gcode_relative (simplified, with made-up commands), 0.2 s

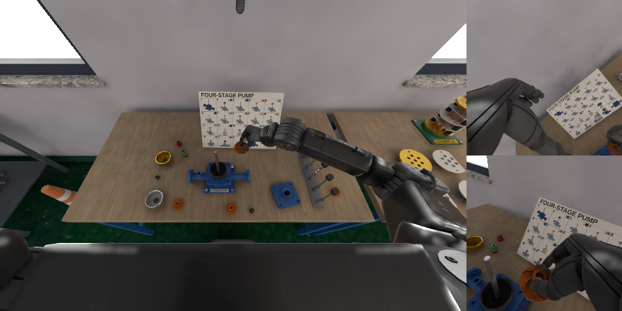R 465 -34 1079, -9 49 -87, 99 17 -1, 7, tips 14 25 105, 13 52 106, 5 38 52, -8 36 47, -18 35 43. L 477 -11 1467, 0 0 -100, -100 0 0, 81, tips 13 10 103, 18 -89 104, 3 -90 105, -11 -90 102, -24 -88 86. Base. Head 0 57. Camera 123 -1 1538, 54 0 -84, 0 -100 0

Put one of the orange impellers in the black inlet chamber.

T1 G91 G1 X-1.4 Y29.7 Z5.1 A-0.1 B0.2 C2.4 S0.0
T1 M100 (thumb) 0.0 0.2 -0.1
T1 M100 (index) -0.2 -0.7 0.1
T1 M100 (middle) 0.0 0.0 1.1
T2 G91 G1 X0.2 Y0.4 Z-0.1
